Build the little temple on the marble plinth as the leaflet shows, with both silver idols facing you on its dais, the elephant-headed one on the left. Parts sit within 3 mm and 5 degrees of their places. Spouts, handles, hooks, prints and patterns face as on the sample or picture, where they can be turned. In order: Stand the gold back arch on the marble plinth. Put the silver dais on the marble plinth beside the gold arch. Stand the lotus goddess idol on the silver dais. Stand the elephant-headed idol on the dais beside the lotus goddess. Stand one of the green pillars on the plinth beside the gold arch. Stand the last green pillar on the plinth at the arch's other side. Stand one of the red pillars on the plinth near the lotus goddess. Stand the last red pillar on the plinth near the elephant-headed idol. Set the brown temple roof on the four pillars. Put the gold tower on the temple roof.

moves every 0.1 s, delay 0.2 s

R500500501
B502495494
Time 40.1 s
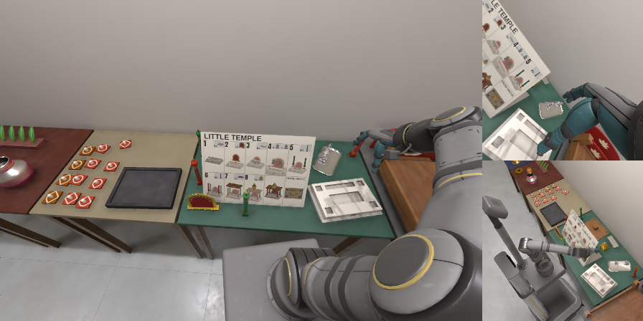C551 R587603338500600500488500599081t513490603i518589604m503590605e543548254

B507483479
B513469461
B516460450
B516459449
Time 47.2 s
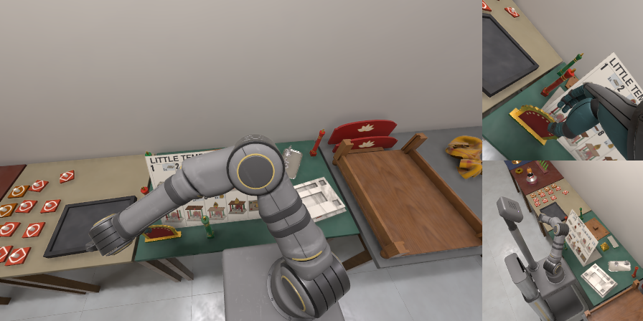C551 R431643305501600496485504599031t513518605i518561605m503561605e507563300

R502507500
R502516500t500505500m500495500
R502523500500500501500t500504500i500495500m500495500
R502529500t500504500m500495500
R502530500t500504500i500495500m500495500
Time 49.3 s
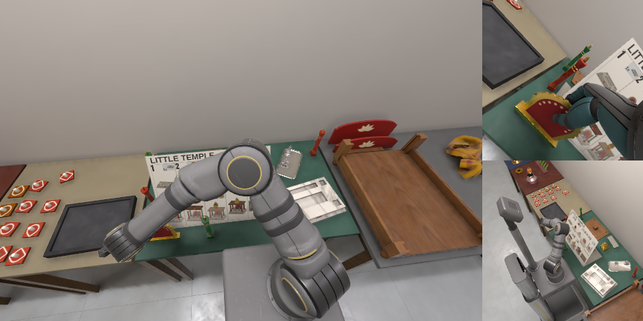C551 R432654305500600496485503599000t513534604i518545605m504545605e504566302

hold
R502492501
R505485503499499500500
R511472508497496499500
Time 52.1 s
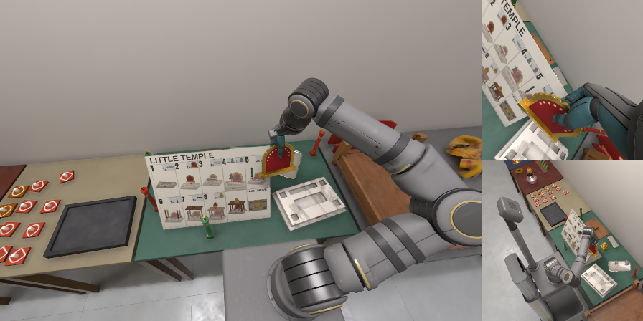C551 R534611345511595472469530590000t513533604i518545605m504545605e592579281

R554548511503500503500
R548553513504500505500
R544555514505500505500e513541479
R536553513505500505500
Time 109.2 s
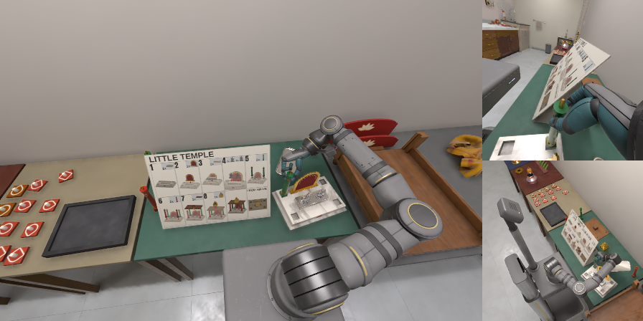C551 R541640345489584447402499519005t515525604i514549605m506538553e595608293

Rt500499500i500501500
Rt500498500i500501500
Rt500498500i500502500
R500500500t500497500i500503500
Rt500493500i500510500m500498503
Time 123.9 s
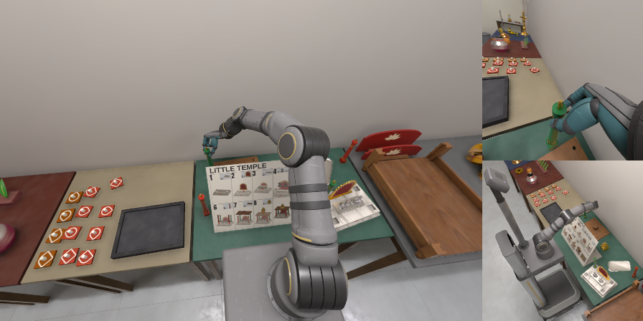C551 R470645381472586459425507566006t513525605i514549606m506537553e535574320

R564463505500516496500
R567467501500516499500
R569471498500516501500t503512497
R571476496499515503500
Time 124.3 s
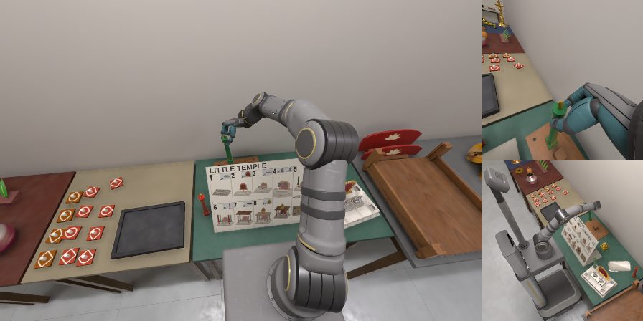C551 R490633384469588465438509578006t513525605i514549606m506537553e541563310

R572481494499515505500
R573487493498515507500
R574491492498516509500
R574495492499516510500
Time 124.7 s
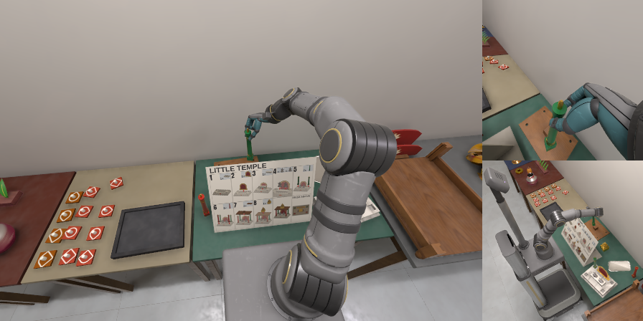C551 R514630381460586470451507587006t514525605i514549606m506537553e549561300

R575499491500516511500
R575502490502517511500
R575503488503517510500
R574504486505518509500
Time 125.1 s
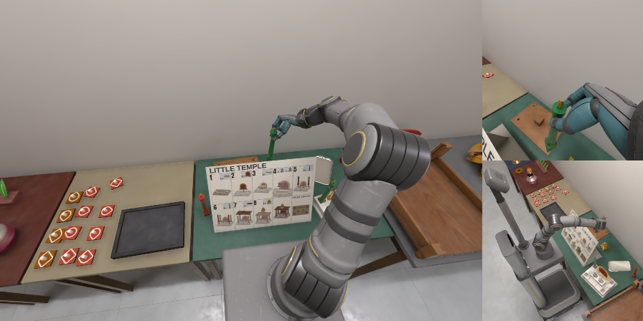C551 R537629379445581479467503595006t514525605i514549606m506537553e556560295

R573504484507519507500
R572505482509520505500
R572506482510521503500
R571508482510521500500
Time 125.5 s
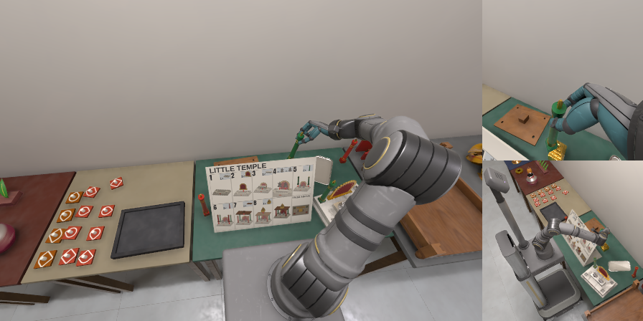C551 R560630375435576497488494599006t514525605i514549606m506537553e563560291

R571509482510520499500
R570510482509519497500
R570511483508519496500
R569513483507518495500
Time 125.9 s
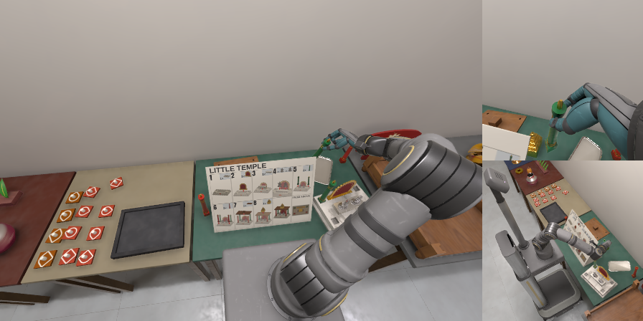C551 R583632370437575520510483598006t514525605i514549606m506537553e569561286

R569515484506518494500
R568518483505518493500
R566522482504518493500
R561528479501517494500
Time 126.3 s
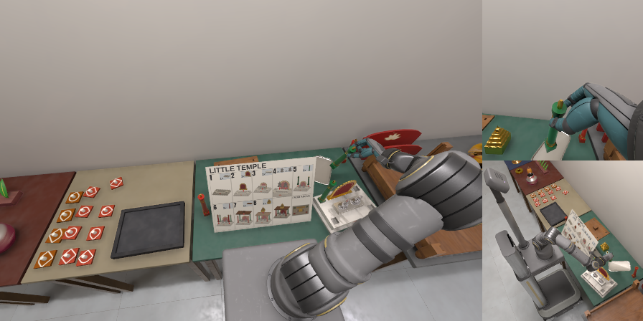C551 R606637365447576537528475593006t514525605i514549606m506537553e575565284

R554534477499516495500
R539539477496513498500
R524542478495510500500
R511536484495506501500
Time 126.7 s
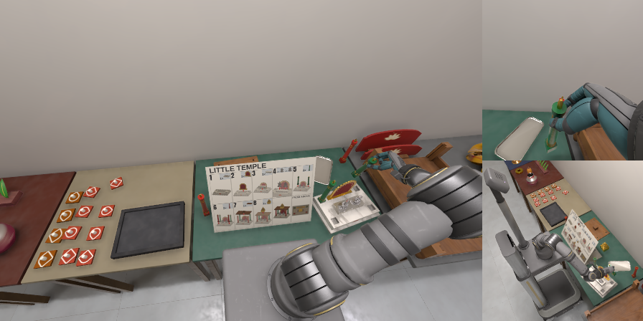C551 R624647359459579545543473586006t514525605i514549606m506537553e582571282

R504528491t500511497
R500517497
hold
hold
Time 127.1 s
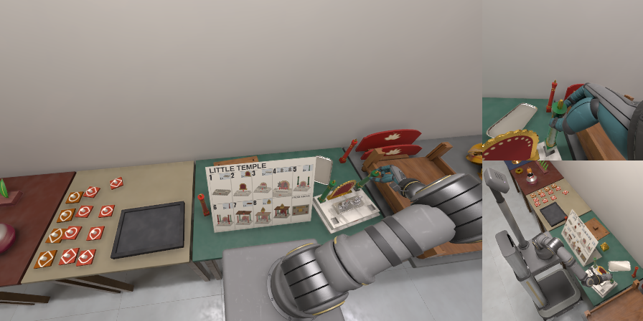C551 R627657354460580544547477585006t514525605i514549606m506537553e586574283

hold
hold
hold
hold
R499499501
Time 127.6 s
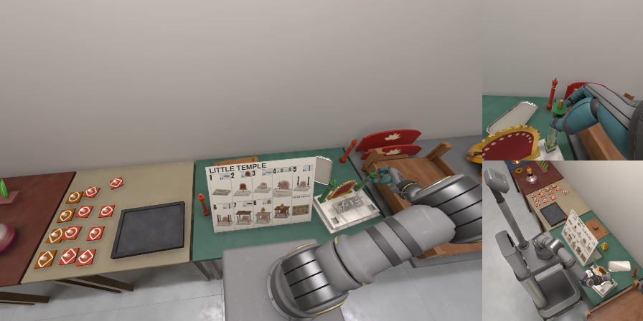C551 R627658354460580544547477585006t514525605i514549606m506537553e586575283

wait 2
R499500501500499499500
R499501502501498499500
R499502502501498498500
R500502502501498498500
R500503501
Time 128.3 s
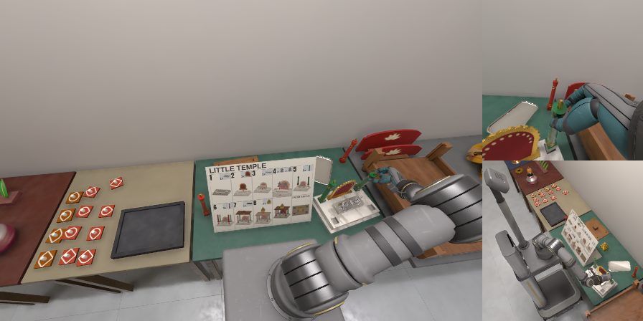C551 R627658355460581544546476586006t514525605i514549606m506537553e586575283

R500504501
R499504500
R499503500
R498502498
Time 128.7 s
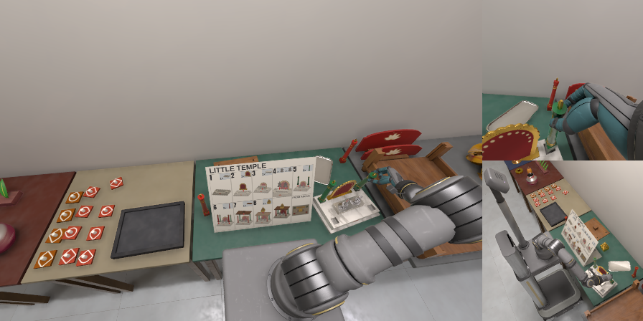C551 R627660355461581544544475586006t514525605i514549606m506537553e587576283

R498501497
R498501497
hold
R499502500500500501500
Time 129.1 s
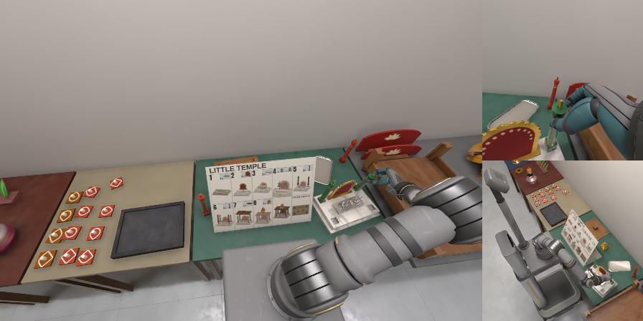C551 R626660354461581544544475586006t514525605i514549606m506537553e587576282

R501503503498500502500
R504504509493500504500
R508504516488500506500
R511504522484500508500
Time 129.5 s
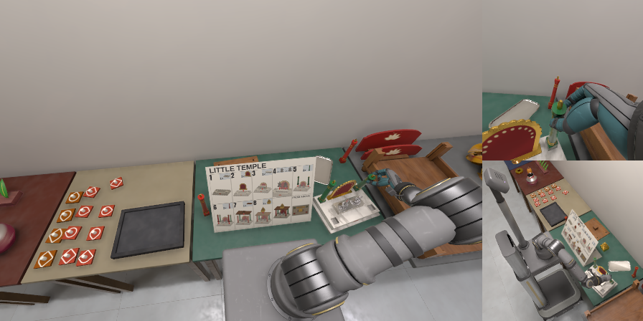C551 R627661355459581542545477586006t513525605i514549606m506537553e587577283

R512505524483500509500
R509503518487500506500
R505502510492500503500
hold
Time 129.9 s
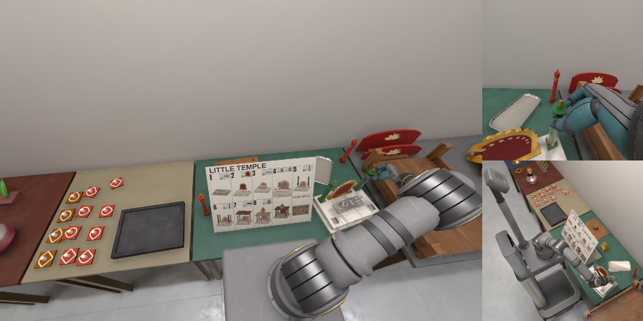C551 R630663361452583528546496589006t513525605i514549606m506537553e587582292

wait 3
Rt501506499i501494498
Rt499500500i500499500
R499500501t500499500i500501500
Rt500499500i500502500
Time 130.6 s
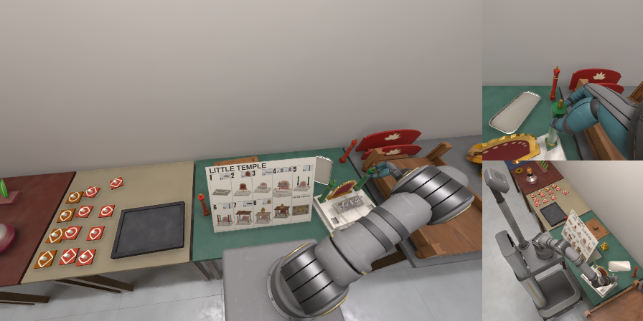C551 R630663361451583526546499589008t514523605i514550606m506537553e587582293

Rt500498500i500502500
Rt500497500i500503500
Rt499493499i499509499m500499503
Rt499488499i499514499m500500505
Rt500485500i499517500m500500505
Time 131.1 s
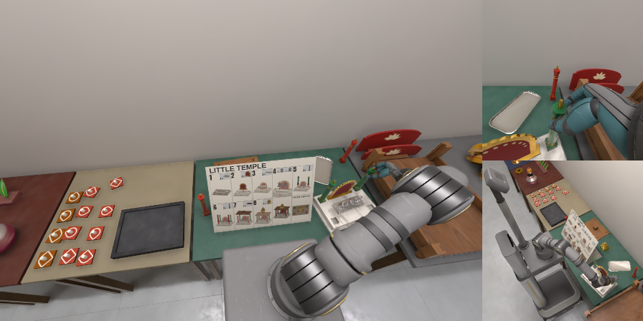C551 R630663362451583526546499589013t513520605i514554606m506537554e587582293

Rt500490500m500500505
Rt500496500m500500504
Rm499500503
hold
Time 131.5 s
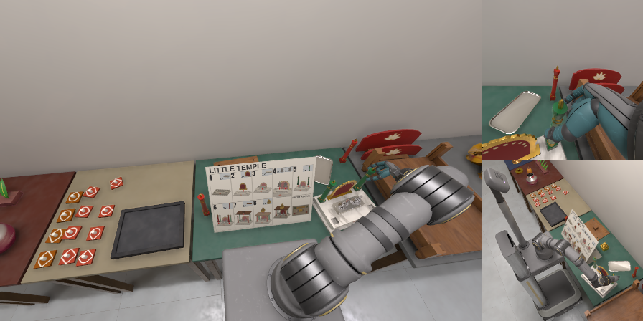C551 R630663362451583526546499589034t513507605i513571606m506537560e587582293

Rm500500501
R500497500
R500491501
R500480501
R499468501
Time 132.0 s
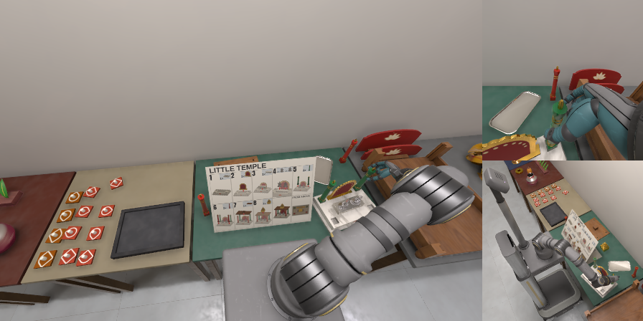C551 R630662361451583526546499589034t513508604i513571606m505537562e586582293

R500459505500502500500
R501455512499505500500
R504459526499510500500
R506468542499515500500
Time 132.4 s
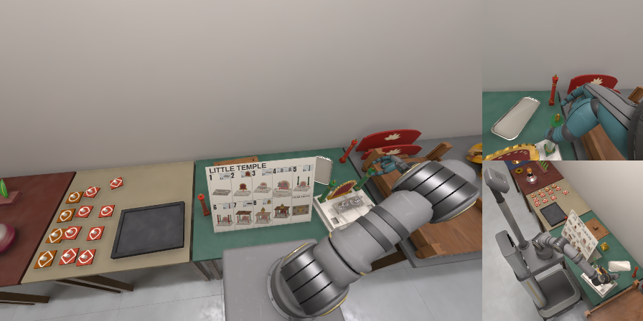C551 R631651363452583527548499588034t513508604i513571606m505537562e583577292

R507478556500519500500
R507488565501521500500
R504498568502522500500
R501507569502523501500
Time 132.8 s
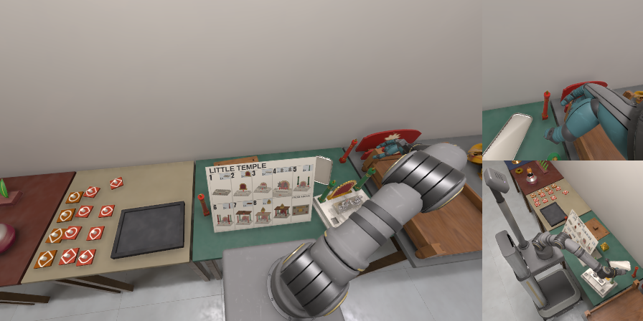C551 R633642378457584534563501578034t513508604i513571606m505537562e579577298

R497517565503523501500
R495525556502521501500
R495528542502517500500
R496526528501512500500
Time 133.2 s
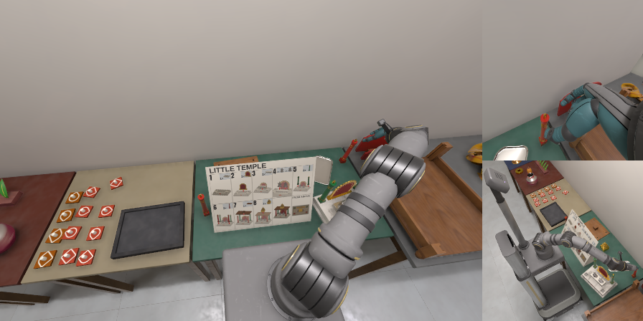C551 R633646399465582545580500560034t513508604i513571606m505537562e575586309

R498519516
hold
hold
hold
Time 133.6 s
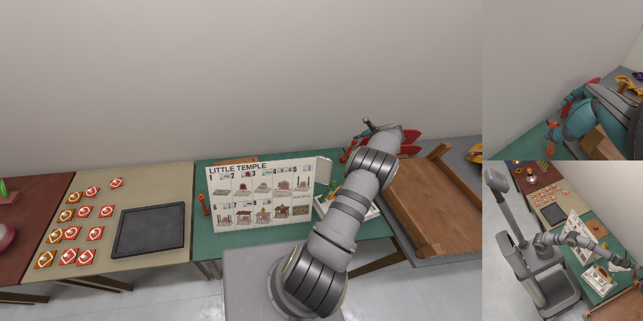C551 R632653406470582549585500552034t513508604i513571606m505537562e573592314

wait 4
R500500499
hold
hold
hold
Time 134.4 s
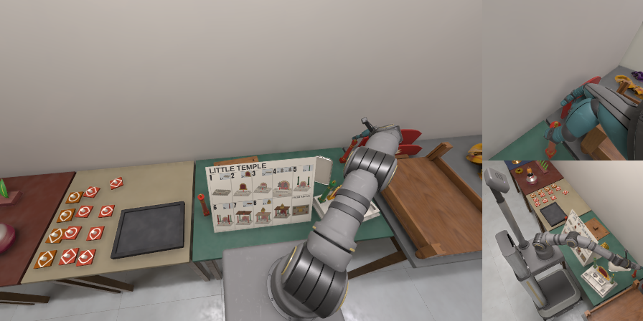C551 R632654406470582549586500552034t513508604i513571606m505537562e573592314

R500503500t500503500i500499500
R500508500t500505500i500497500
R500518500t500505500
R499526500t500504500i500496500
R499531500t500504500i500496500
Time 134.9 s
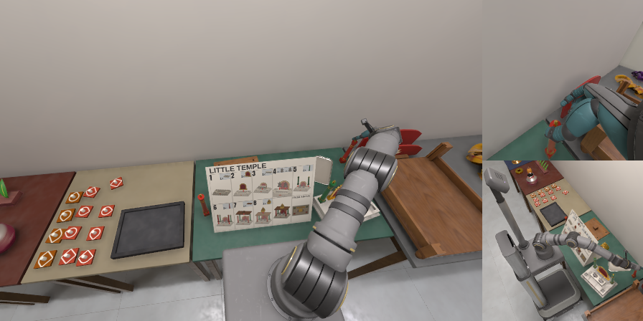C551 R633656406470582549586500552029t513511605i513569606m505537562e574593314

R500533500t500504500i500495500
R500527500t500504500i500495500
R500520500t500504500i500494500
R500512500t500504500i500494500
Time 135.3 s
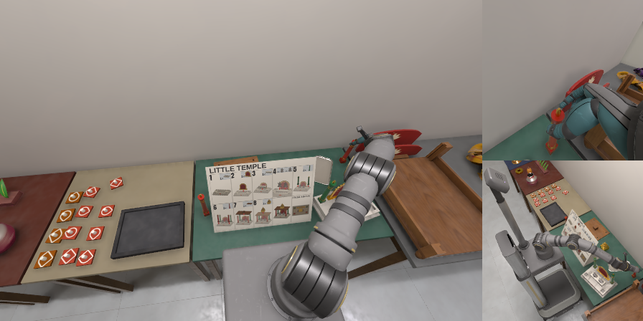C551 R632666406470582549586500552022t513516605i513564606m505537562e576598315

Rt500504500i500493500
Rt500504500i500493500
Rt500504500i500493500
Rt499504500i500493500
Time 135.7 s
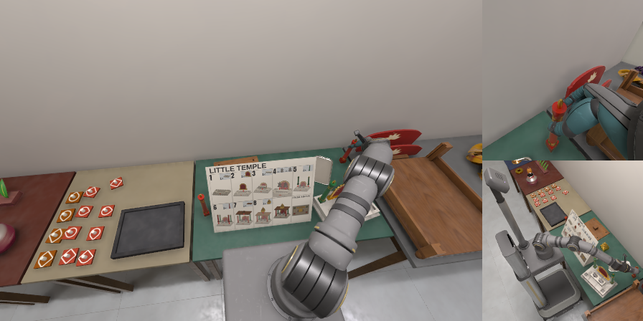C551 R632669406470582549586500552014t513520605i513556606m505537562e577600315

Rt499505500i500493500
Rt500505500i501493500
Rt500502499i501495498
R500499500t501506498i502492496m500500499
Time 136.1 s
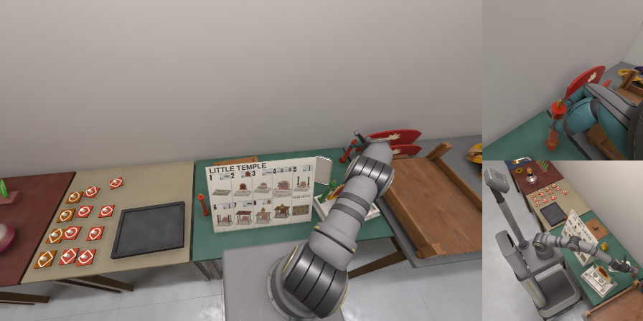C551 R632669406470582549586500552007t513524605i513550607m505537562e577600315

R500498500t501511497i502489495m500500497
R500495500t501513496
R499493500m500500497
R499490500m500500497
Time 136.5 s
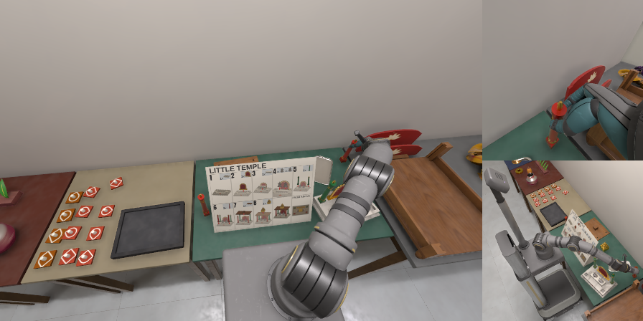C551 R633668406470582549586500552006t513524604i514548605m506537560e577600315

R499489500t502511497
R500490500i501489496m500500497
hold
hold
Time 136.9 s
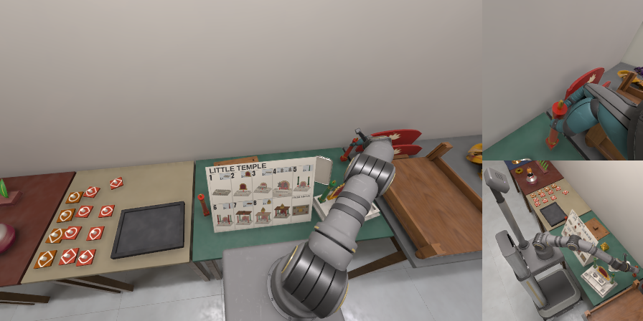C551 R632665406470582549586500552006t513524604i514548605m506537557e576598315

Rm500500498
hold
hold
R501496497500500501500m500501498
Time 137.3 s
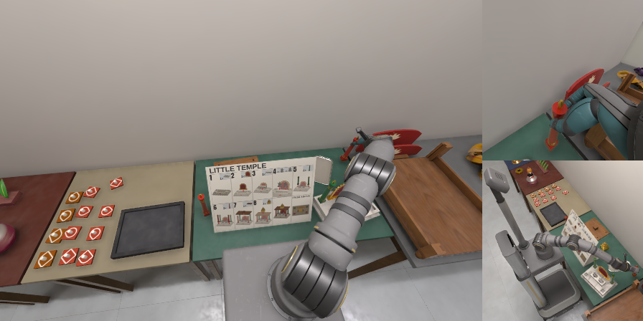C551 R632665406470582549586500552006t513524604i513548605m506537554e576598315

R502491493499499501500
R507484482498498502500
R512479471497497503500
R517475458496496504500e506475483
R520473450495495505500
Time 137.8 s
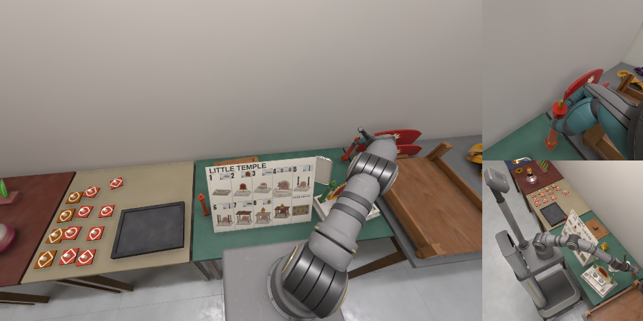C551 R634662403469582548585502553006t513524604i513548605m506538552e577594312

R521474443495494506500
R522476440496494505500
R520480440496494505500
R518484441495495504500
